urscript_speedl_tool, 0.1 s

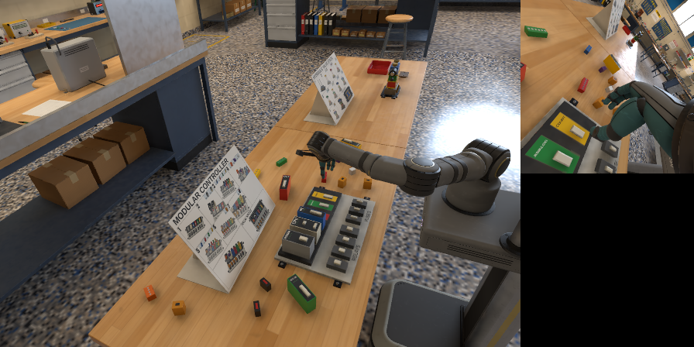R 196 747 993, 1 100 -1, 53 0 85, 46, tips 12 10 104, 17 68 105, 3 69 105. Base. Camera 889, -4 60 80, 100 7 0

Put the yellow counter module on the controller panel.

speedl(in_tool([0.027, 0.228, -0.004, -0.07, 0.01, 0.18]), a=5)
rq_move(109)
set_thumb([0.000, 0.000, 0.000])
set_index([0.000, 0.000, 0.000])
set_middle([0.000, 0.000, 0.000])
set_base([0.000, 0.000, 0.00])
